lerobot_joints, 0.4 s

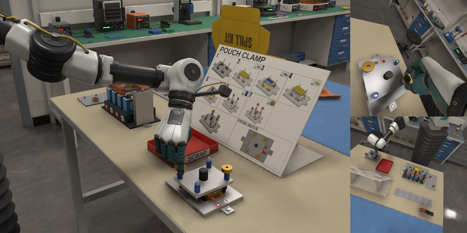R joints 7 62 45 37 -100 132, 131 -763 73, 0 0 -100, -99 -16 0, 8, tips 7 30 125, 23 62 126, 7 45 69, -10 41 62, -22 40 56. Torso joints 415. Base. Camera -525 -1067 514, 83 40 -40, 43 -90 -1
{"j1.pos": 6.9, "j2.pos": 61.6, "j3.pos": 44.6, "j4.pos": 37.0, "j5.pos": -99.9, "j6.pos": 132.0, "grip.pos": 8, "thumb_x.pos": 6.8, "thumb_y.pos": 30.4, "thumb_z.pos": 124.9, "index_x.pos": 23.0, "index_y.pos": 61.8, "index_z.pos": 125.9, "middle_x.pos": 6.8, "middle_y.pos": 45.2, "middle_z.pos": 69.4, "ring_x.pos": -9.7, "ring_y.pos": 41.2, "ring_z.pos": 61.7, "little_x.pos": -21.6, "little_y.pos": 40.4, "little_z.pos": 55.9, "t1.pos": 415.5, "forward.pos": 0.0, "left.pos": 0.0, "turn_left.pos": 0.0}

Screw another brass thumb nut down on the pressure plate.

{"j1.pos": 7.0, "j2.pos": 61.6, "j3.pos": 44.5, "j4.pos": 37.0, "j5.pos": -99.9, "j6.pos": 132.0, "grip.pos": 0, "thumb_x.pos": 18.0, "thumb_y.pos": 34.0, "thumb_z.pos": 123.5, "index_x.pos": 16.1, "index_y.pos": 58.7, "index_z.pos": 124.3, "middle_x.pos": 6.7, "middle_y.pos": 45.1, "middle_z.pos": 69.4, "ring_x.pos": -9.7, "ring_y.pos": 41.1, "ring_z.pos": 61.7, "little_x.pos": -21.2, "little_y.pos": 40.5, "little_z.pos": 55.5, "t1.pos": 415.5, "forward.pos": 0.2, "left.pos": 0.2, "turn_left.pos": 0.0}
